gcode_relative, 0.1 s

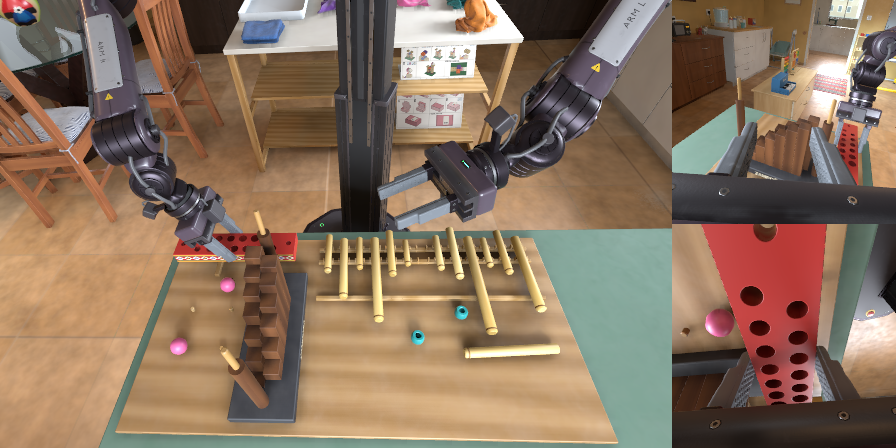R 498 -89 77, -14 38 -91, -94 -34 0, 56. L 487 242 296, 63 -76 -17, -77 -64 0, 50. Base. Camera 831 310 662, -59 -28 -76, -37 93 -5

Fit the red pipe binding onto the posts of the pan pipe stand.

T1 G91 G1 X-0.1 Y-0.5 Z29.1 A0.0 B0.0 C0.0 S45.7
T2 G91 G1 X-0.2 Y-0.4 Z0.2
